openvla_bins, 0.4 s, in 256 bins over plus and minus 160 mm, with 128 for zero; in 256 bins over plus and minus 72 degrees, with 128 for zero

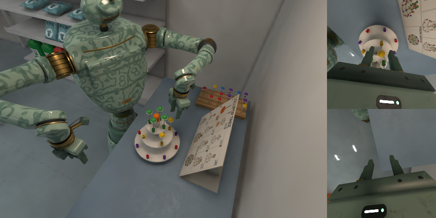R -312 178 657, 0 66 75, 93 27 -24, 45. L 58 20 879, -13 70 70, 44 67 -59, 41. Base. Camera 892, 1 -67 -74

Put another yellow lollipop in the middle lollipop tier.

128 128 128 128 128 128 105 169 103 156 127 108 109 94 128 128 128
